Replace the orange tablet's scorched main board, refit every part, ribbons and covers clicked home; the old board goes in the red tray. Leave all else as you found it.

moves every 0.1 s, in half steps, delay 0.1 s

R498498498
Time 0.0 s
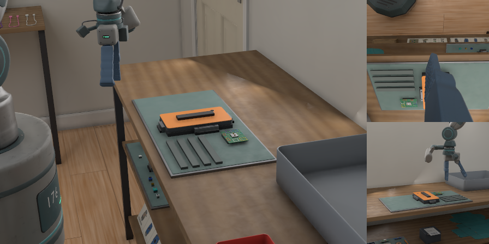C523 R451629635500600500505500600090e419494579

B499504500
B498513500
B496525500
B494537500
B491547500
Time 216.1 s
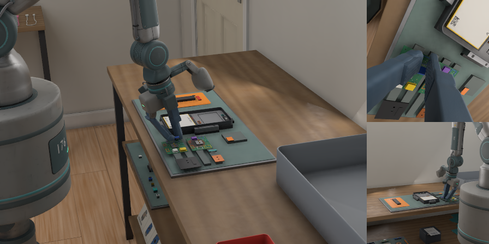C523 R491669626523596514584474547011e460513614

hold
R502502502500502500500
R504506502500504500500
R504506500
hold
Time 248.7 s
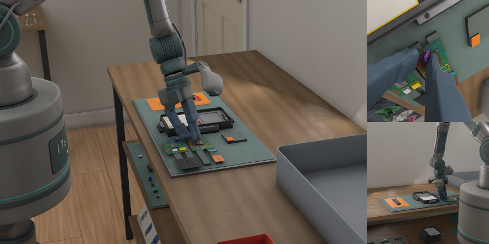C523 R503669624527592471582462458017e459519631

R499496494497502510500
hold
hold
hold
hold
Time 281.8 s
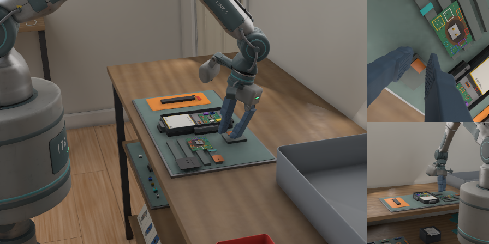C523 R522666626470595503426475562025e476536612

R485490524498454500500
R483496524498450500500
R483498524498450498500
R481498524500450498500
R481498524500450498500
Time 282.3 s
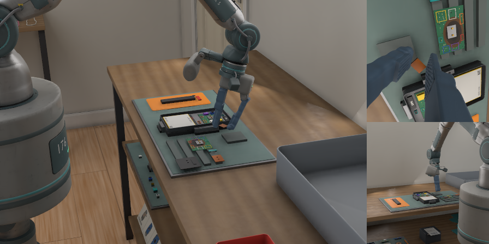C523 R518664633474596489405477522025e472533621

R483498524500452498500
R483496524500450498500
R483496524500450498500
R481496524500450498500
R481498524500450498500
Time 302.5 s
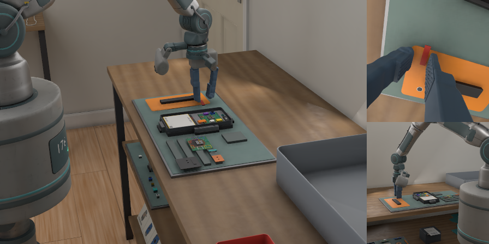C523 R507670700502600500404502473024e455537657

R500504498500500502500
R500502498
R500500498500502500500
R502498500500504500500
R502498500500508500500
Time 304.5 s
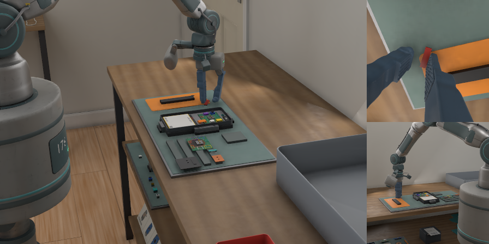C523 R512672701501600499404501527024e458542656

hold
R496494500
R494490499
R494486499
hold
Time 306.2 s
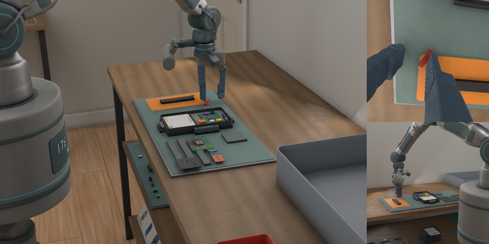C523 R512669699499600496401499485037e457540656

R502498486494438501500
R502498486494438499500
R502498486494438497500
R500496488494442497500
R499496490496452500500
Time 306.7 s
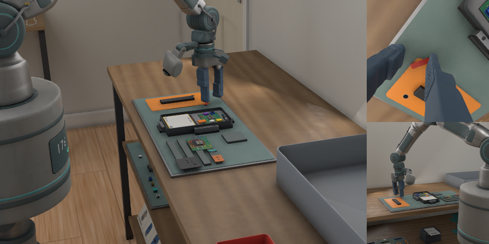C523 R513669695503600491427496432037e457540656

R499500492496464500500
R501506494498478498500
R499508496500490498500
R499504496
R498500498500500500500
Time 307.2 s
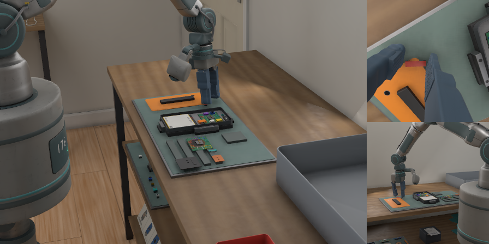C523 R514670694507599490450495413037e457539656

hold
hold
R498500498
R496506498
R496506498
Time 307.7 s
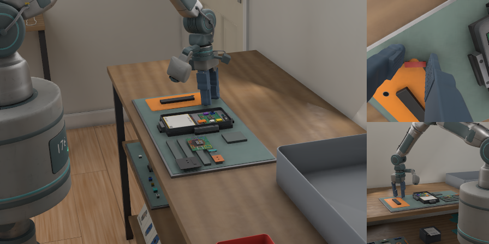C523 R514671694507599490451495413037e457540656

R498502498
hold
hold
R498500498500502500497
hold
hold
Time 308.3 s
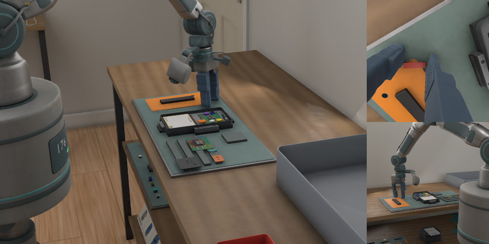C523 R513672694506599490450495414037e457541657

hold
R498500498500500500497
hold
R498500498498500500496
R498500498498500500490
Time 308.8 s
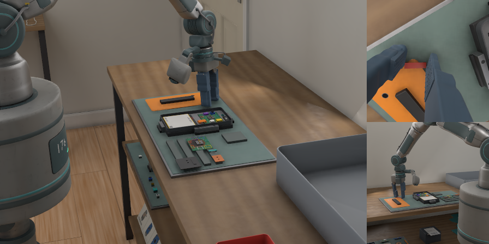C523 R513672694506599490450495413034e457541656

R498500498500500500510
hold
R498504498498500500510
hold
hold
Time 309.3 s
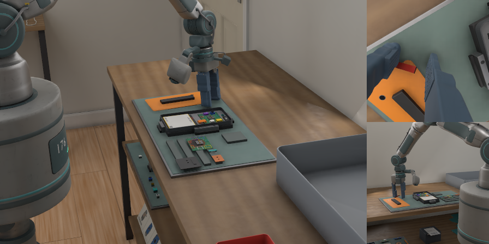C523 R513672693506599490450494413044e457541657

hold
R498496498
hold
hold
hold
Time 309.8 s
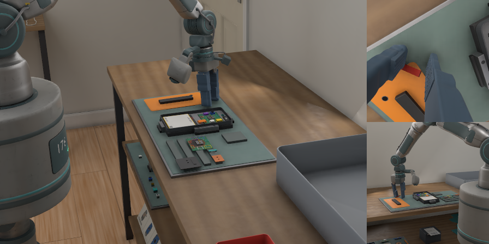C523 R514672694506599490450494413034e457541657

hold
hold
hold
hold
R498494498
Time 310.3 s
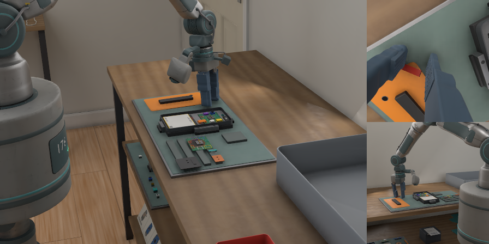C523 R514672694506599489450494413034e457541657

R498492498
R498490498
R498488500
R498486500
hold
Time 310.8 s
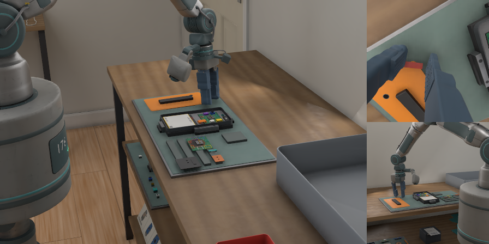C523 R514670694506599490450494413034e457540656

hold
hold
hold
R498498500500494502503
R498498502497488506500
R502498502495482509500
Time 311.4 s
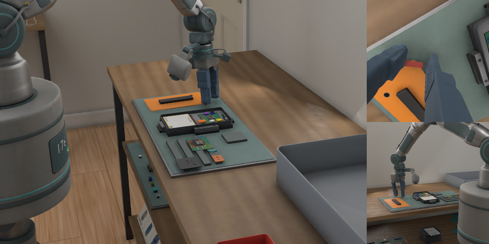C523 R514670694506599489451494413034e457540656

R501500504493478511500
R500500504493482507500
R498498502496490503500
R498496500500496502500
hold
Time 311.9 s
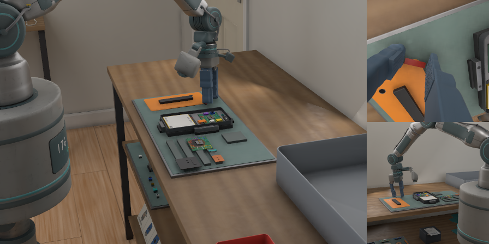C523 R514670695501599484466485407037e458545658

hold
hold
R498500498
R500504498
R500504498
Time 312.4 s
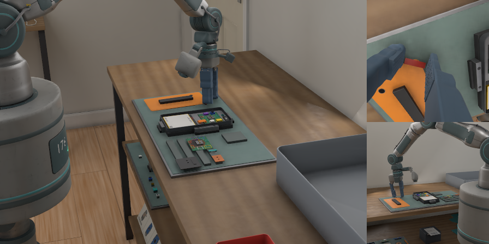C523 R514671695500599485467486407037e458545658

R498502498
R498502500
R498502500
hold
R498502498
hold
R498502498498500500500
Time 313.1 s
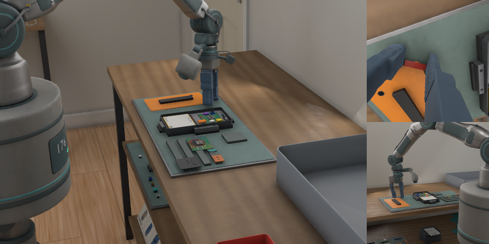C523 R514672695500599485467486407036e458546658

hold
R498502498498500500497
hold
hold
hold
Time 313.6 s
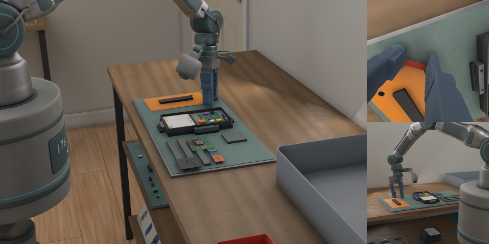C523 R515672695500599485467486407034e458546658

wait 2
R498498498500500500500
hold
R498494498
hold
R498490500
R498490500
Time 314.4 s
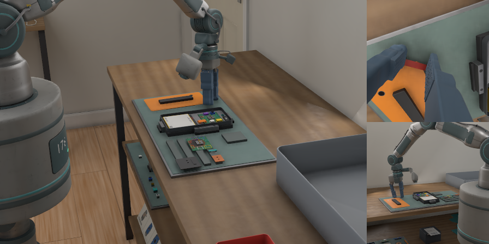C523 R515672695500599485467486407034e458546658

R498492498
hold
hold
hold
R498488500
R498478498500502500500
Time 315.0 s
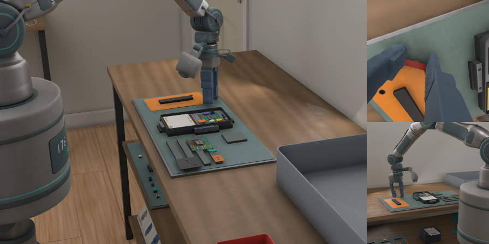C523 R515671695500599485467486407034e458545658

R497466496500512498500
R495462491500526498500
R496472485500544496500
R495488479499562496500
R495496479499570496500
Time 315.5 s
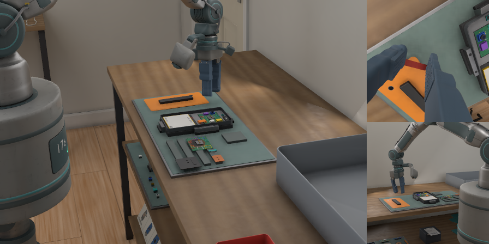C523 R514664693499599485444487418034e457540656

R494498481497570496500
R495498479497570496500
R495496479497570496500
R495496479497570496500
R493498479496570498500
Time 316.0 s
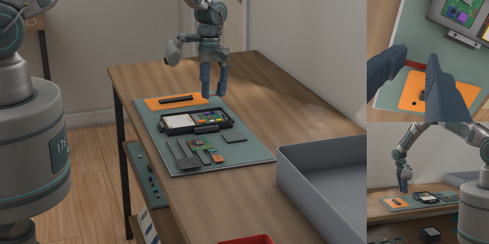C523 R513664688493599485405489472034e459539653

R493498479494570499500
R495496479494570499500
R494496481494570499500
R495496479494568499500
R495498479496570501500
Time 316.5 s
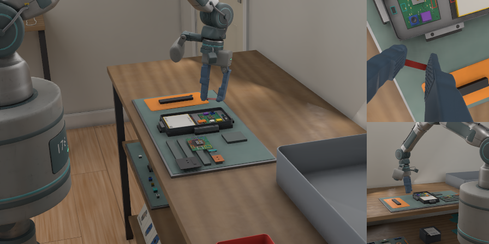C523 R512664683485598487408490538034e461539650

R495498479496570501500
R495496479496570501500
R495496479496570503500
R495496479496570503500
R495498479498570504500
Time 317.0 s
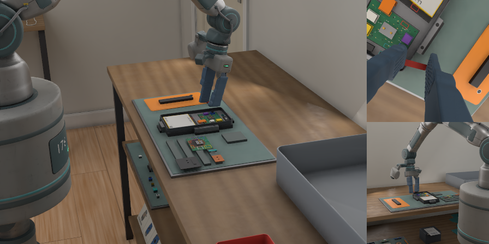C523 R511664678477597495446492584034e464538644

R494498481498570504500
R495496479497570506500
R495496479499570506500
R495498479501570504500
R494496481501570504500
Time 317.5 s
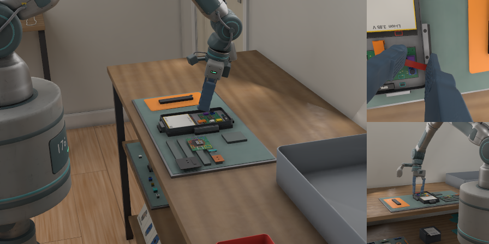C523 R510664673474596511517493598034e466534637

R495496479501570506500
R495496479501570506500
R495498479501570504500
R494498481503568504500
R494496481503564504500
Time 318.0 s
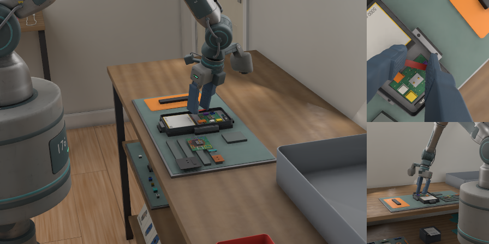C523 R509664668483594528575494566034e466528629

R494498483504554502500
R496500487502544502500
R497504492502528502500
R499506494502514500500
R497504496
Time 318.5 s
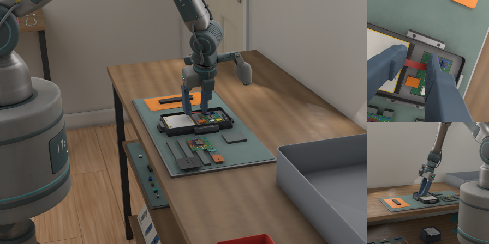C523 R508664665493593535595495531034e465523625

hold
R498498500
hold
hold
R496500500504500499500
R496504501508502497500
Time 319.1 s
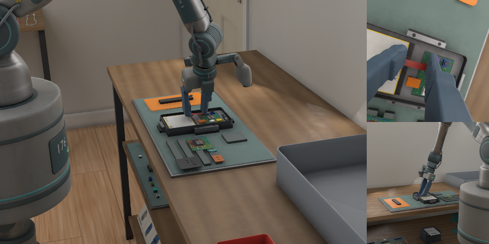C523 R508665664494593536596495529034e465524625

R496504500
R498502498502500498500
hold
hold
R498502498502500502500
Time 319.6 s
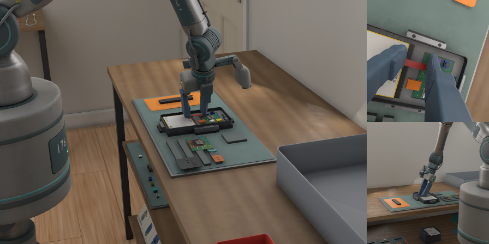C523 R508666665496592539596493528034e466524624

R498502498503500504500
hold
R498502500
hold
hold
R498500500
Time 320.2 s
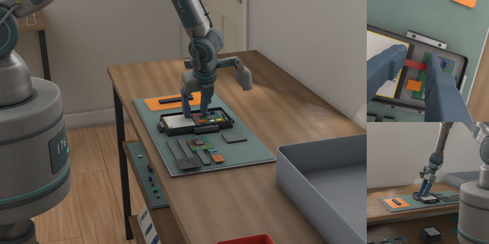C523 R508667665493591540596495528034e467525623

R498498500500500500503
hold
hold
R496498498
hold
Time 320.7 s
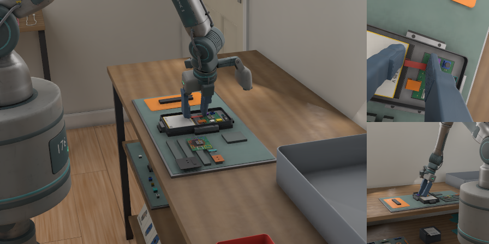C523 R508667665493591540596495528037e467525624

hold
hold
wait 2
R498494500
R500492500
R500488498500498498500
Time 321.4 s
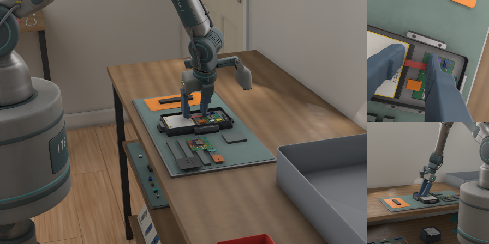C523 R508666665493591540596495528037e466525624

R498486498498492498500
R497488496494478499500
R495492495490464497500
R495494493489450495500
R493496493485438492500
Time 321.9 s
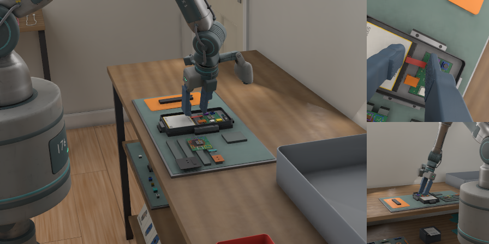C523 R508664664489593535590495543037e466524624

R493498493483434490500
R493498493485432488500
R493496491487432488500
R495496491490434487500
R495496491492434483500
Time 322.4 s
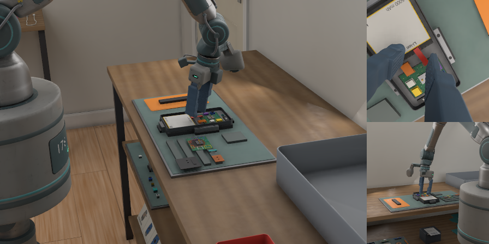C523 R506664663483598512548497588037e464525631

R493498491494434483500
R491498493496436483500
R493498493498440484500
R495498493500450486500
R497502494499462490500
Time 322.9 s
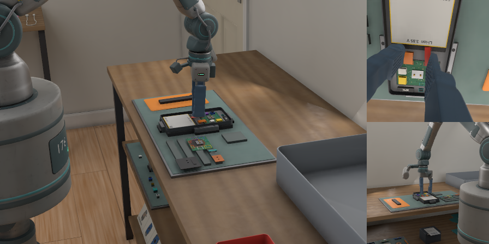C523 R505664661495600500488499599037e459522635

R497508496501476494500
R496510498500490496500
R498506498500498498500
hold
hold
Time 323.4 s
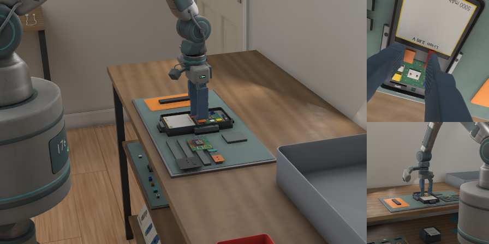C523 R505666660501600500468501595037e458522636

hold
R498500500
R498502500500498500500
R498504500
R498502498
R498500498500502500500
R498500498500504500500
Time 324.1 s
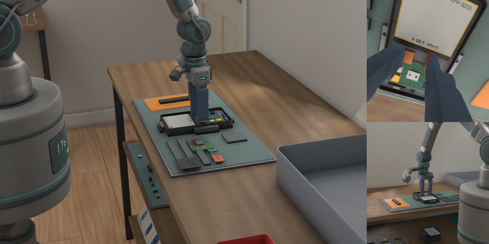C523 R505667660500600499467501594037e459522636

R498500498500510500500
R498500498500512500500
R498500498500508500500
hold
hold
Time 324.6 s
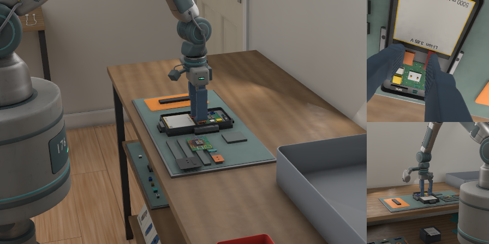C523 R505667660500600499474501597037e459523636

R496500498500502500500
R496502500
R498504500
R498506498
R498508498
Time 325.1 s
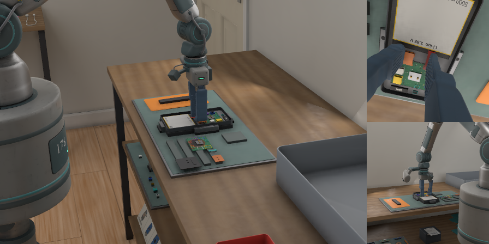C523 R505667660500600499475501597037e459523636

R498512498
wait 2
R498508498
R498506498
R498502498
R496500498
hold
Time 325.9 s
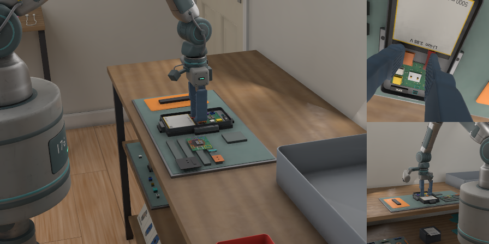C523 R505667660500600499475501597037e459523636

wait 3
R496504498
R496508498
R496512498
R496514498
R496518498
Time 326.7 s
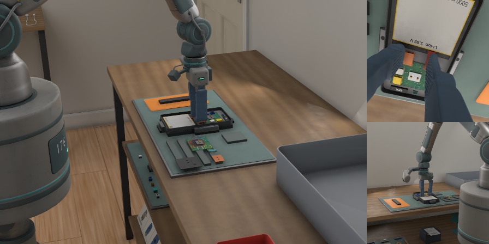C523 R505668660500600499475501597037e459523636

R496520498
R496522498
R496520498
R496514498
R496508498
R498504498
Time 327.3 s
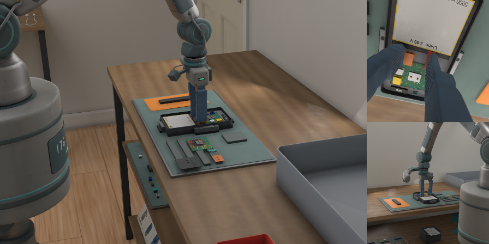C523 R505668660500600500475501597037e459523636

R498500498
hold
hold
R498486498
R499474494502496500486
